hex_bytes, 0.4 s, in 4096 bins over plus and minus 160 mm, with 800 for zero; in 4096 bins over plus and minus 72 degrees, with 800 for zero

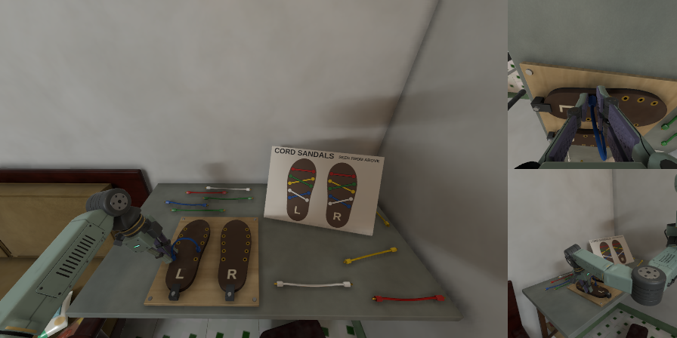R -274 556 356, 34 94 4, -12 0 99, 14. Base. Camera 607, 0 54 84, 100 0 0

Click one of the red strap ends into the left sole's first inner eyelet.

8178037CE800800800C6F800800800
